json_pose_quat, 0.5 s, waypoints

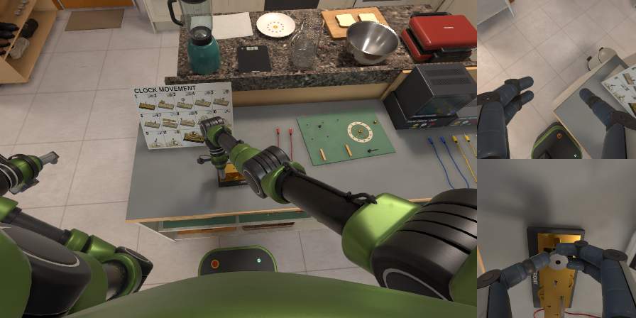R 503 45 69, 1 0 -100, 98 18 1, 11, tips 0 -16 128, 12 8 129, -12 17 130. L 389 537 395, 39 38 -84, 70 -71 0, 67, tips 0 43 145, 12 -41 147, -12 -41 147. Base. Camera 98 0 983, 44 -3 -90, -7 -100 0
{"right": {"position": [0.503, 0.045, 0.069], "rotation": [0.005, 0.639, 0.769, 0.004], "gripper": 0.011, "thumb": [0.000, -0.016, 0.128], "index": [0.012, 0.008, 0.129], "middle": [-0.012, 0.017, 0.130]}, "left": {"position": [0.389, 0.537, 0.395], "rotation": [0.106, -0.887, -0.365, -0.262], "gripper": 0.067, "thumb": [0.000, 0.043, 0.145], "index": [0.012, -0.041, 0.147], "middle": [-0.012, -0.041, 0.147]}, "base": [0.000, 0.000, 0.000]}

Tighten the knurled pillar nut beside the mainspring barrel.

{"right": {"position": [0.503, 0.043, 0.069], "rotation": [-0.002, 0.945, 0.326, 0.003], "gripper": 0.000, "thumb": [0.000, -0.006, 0.122], "index": [0.012, 0.002, 0.126], "middle": [-0.012, 0.004, 0.123]}, "left": {"position": [0.388, 0.536, 0.395], "rotation": [0.107, -0.887, -0.365, -0.263], "gripper": 0.066, "thumb": [0.000, 0.042, 0.145], "index": [0.012, -0.041, 0.146], "middle": [-0.012, -0.041, 0.146]}}
